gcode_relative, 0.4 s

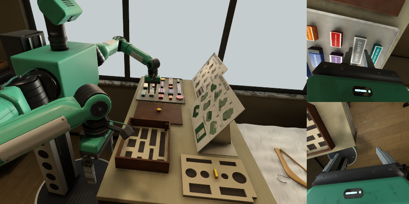R 404 -389 1034, 1 0 -100, 0 -100 0, 110. L 397 459 862, 0 0 -100, -99 -11 0, 32. Base. Camera 608 -749 1469, -14 86 -49, 98 19 4

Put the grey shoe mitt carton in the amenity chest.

T1 G91 G1 X0.3 Y0.2 Z0.2
T2 G91 G1 X7.4 Y-67.4 Z36.7 A0.4 B0.1 C-0.4 S27.4
